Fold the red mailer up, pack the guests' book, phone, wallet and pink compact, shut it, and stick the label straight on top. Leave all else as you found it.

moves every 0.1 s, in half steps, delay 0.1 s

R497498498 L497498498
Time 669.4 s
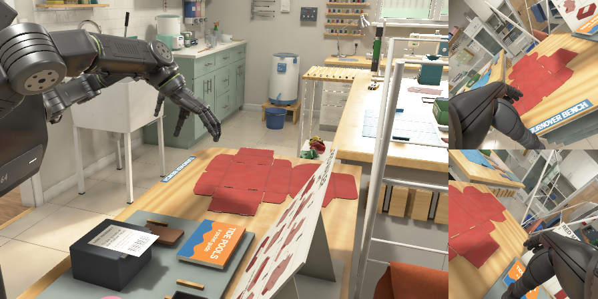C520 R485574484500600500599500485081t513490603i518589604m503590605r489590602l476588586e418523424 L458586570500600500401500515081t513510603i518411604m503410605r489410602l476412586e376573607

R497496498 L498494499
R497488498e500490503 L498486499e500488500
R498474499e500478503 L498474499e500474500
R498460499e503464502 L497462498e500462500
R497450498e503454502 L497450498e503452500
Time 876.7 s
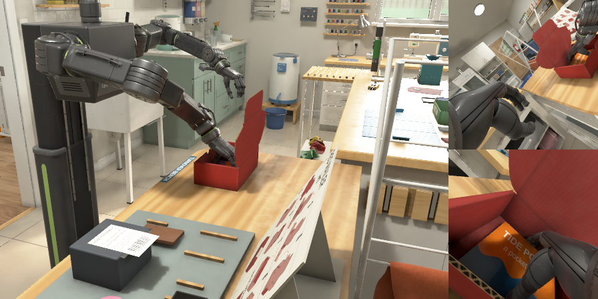C520 R505628554501600500595499468081t513479599i518597600m504595603r490596600l476587586e451546503 L511586647520595478430530565028t512481604i520440605m505440605r492467556l482468550e427533713

Ri500501499m500502499r500502498l500503498
Rt500496497i500503498m500504498r500504498
Rt500495496i500502498
R498496499t500494495i500501499m500504497l500503498
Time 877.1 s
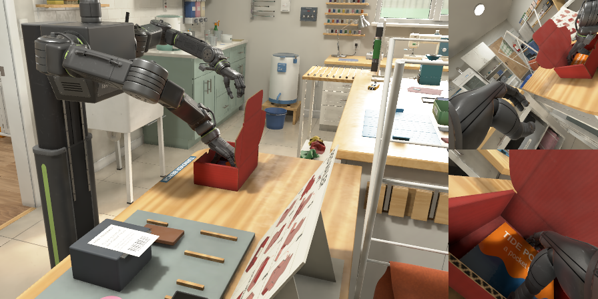C520 R504628555501600500595499468081t512480598i518599598m504597601r489599597l476588585e451546503 L511586647520595478430530565028t512481604i520440605m505440605r492467556l482468550e427533713

R497486500t501493495l500503498
R498470499t501495497m500502499r500499500l500507495
R498450499t501503501i500497501m499500500r500494503l500501499
R497434498t501512505i500492503m499498501
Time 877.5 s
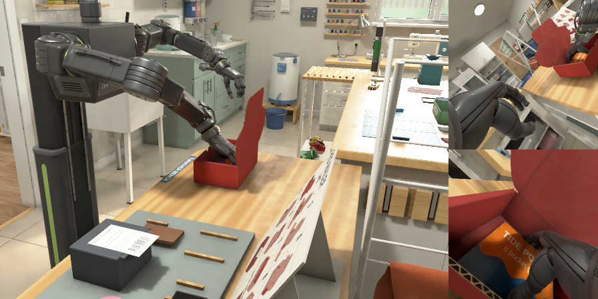C520 R505625555500600500595500468081t513480597i518600598m504596601r489599597l477593582e451545503 L511586647520595478430530565028t512481604i520440605m505440605r492467556l482468550e427533713

R496420499t500519506i499489504m500494501l500498501e498446489
R494412501t500495498i500503499m500504498r500505497l500506495 Le503496500
R490408500t500489496
R486412502e492438491
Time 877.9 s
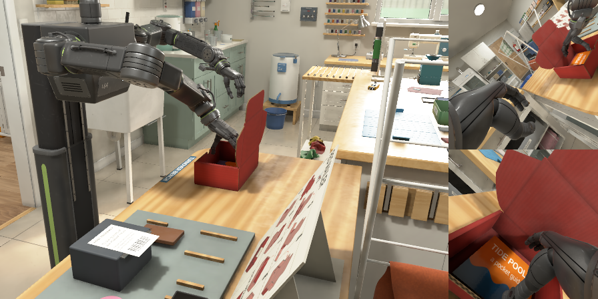C520 R504611555501600500595499468081t513487601i518595600m503596600r489597598l477594581e450536500 L511586647520595478430530565028t512481604i520440605m505440605r492467556l482468550e427533713

R486440502e496454499
hold
hold
hold
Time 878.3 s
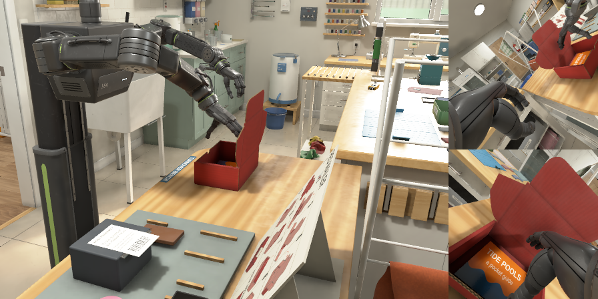C520 R502601555501600500595500468081t513480598i518599598m503599599r489600596l477597578e449528499 L511586647520595478430530565028t512481604i520440605m505440605r492467556l482468550e427532713

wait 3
R497498498
hold
hold
R473498452t500506503i500495503m500495503r500494504l500495504
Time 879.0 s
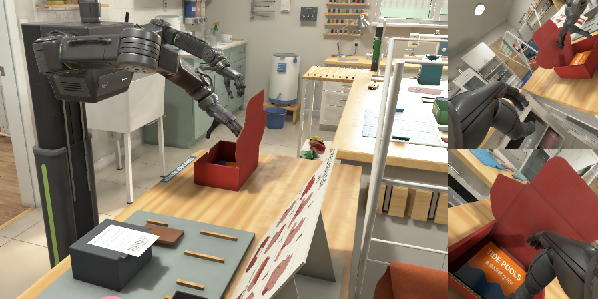C520 R502601555500600500595500468081t513480598i518599598m503599599r489600596l477597578e449528499 L511586647520595478430530565028t512481604i520440605m505440605r492467556l482468550e427532713

R448498406500502500500t500511506i500490506m500490506r500489506l500490508
R428496372500504500500t500511505i500489506m500489505r500487505l500490508e418486396
R426496365500506500500i500494503m500490503r500495502l500495503e403486396
R434496361t500504502i500496502m500496501r500496501l500497502e393488403
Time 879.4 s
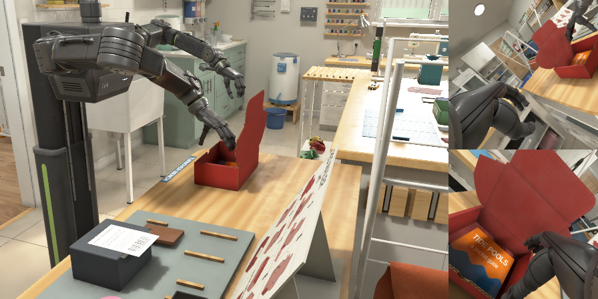C520 R494601539501600500594499467081t513490603i518589604m503589605r490588602l477587586e441527487 L511586647520595478430530565028t512481604i520440605m505440605r492467556l482468550e427532713

R444498361499504502500i500497501m500498501e386496412
R452498357499506502500m500499500e377508421
R459498355t500502500i500498500m500498500r500499500l500499501e370524430
R462496354500506500500t500507502i500497501m500497500
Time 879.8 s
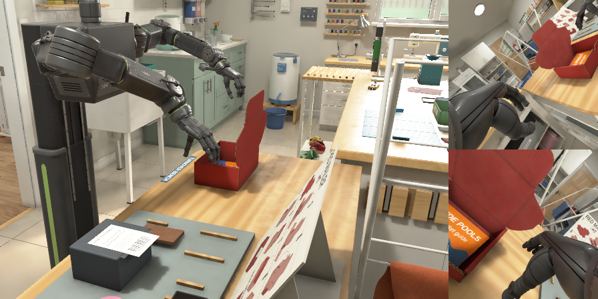C520 R485600514501600500593499464079t513493604i518584606m503585605r490586603l476586587e420526470 L511586647520595478430530565028t512481604i520440605m505440605r492467556l482468550e427533713

R464496354500506500500t499500500i500502499m501500500e373530456
R466496352t500498500m500501500e383526470
R466498352499504502500e394522481
R464498354499506502500e406516490
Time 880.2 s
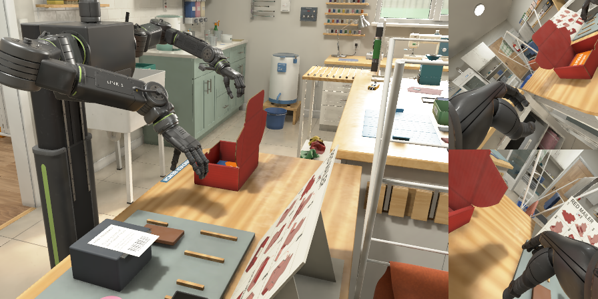C520 R478600487500600501592500461077t513494605i517582607m504585605r490586602l476585587e396531461 L511586647520595478430530565028t512481604i520440605m505440605r492467556l482468550e428532713

R466496355
R467496353498506499500
R470496353
R473496352498504499500
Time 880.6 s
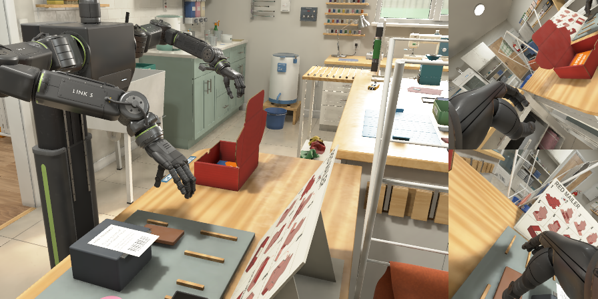C520 R472600457500600501591500458077t513493604i517581607m503585605r490586602l476585587e378534460 L511586647520595478430530565028t512481604i520440605m505440605r492467556l482468550e427533713

R477496353498504499500
R483496352497504500500
R486496352497504500500
R486496352497504500500
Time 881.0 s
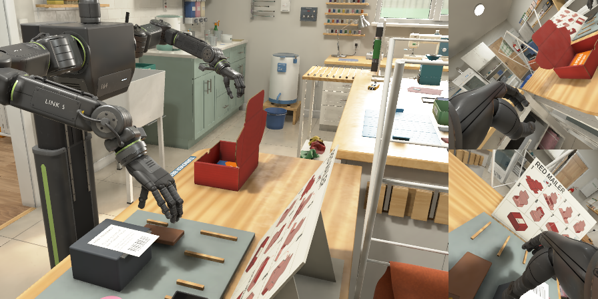C520 R469599433500600501590500456077t513493604i517581607m503585605r490586602l476585587e377535460 L511586647520595478430530565028t512481604i520440605m505440605r492467556l482468550e428533713

R488496362498504499500
R492496407498504499500
R496498455
hold
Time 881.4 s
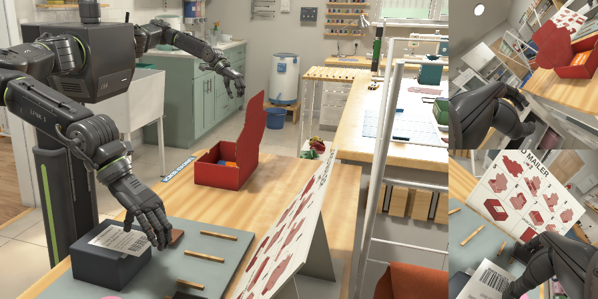C520 R467599411500600501589500454077t513493604i517581607m503585605r490586602l476585587e385536460 L511586647520595478430530565028t512481604i520440605m505440605r492467556l482468550e427533713

hold
hold
R500498503
hold
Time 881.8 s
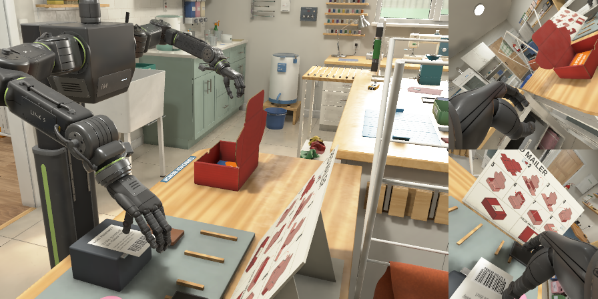C520 R467599411500600500589500454077t513493604i517581607m503585605r490586602l476585587e386536460 L511586647520595478430530565028t512481604i520440605m505440605r492467556l482468550e427533713

R500498503
R501498506
hold
hold
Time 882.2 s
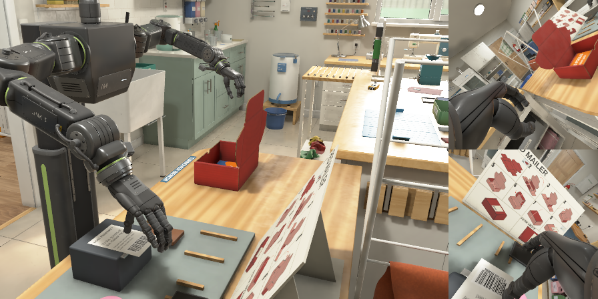C520 R468599411500600500589500454077t513493604i517581607m503585605r490586602l476585587e386536460 L511586647520595478430530565028t512481604i520440605m505440605r492467556l482468550e427533713

hold
hold
B500493504
B501480510
B501466518
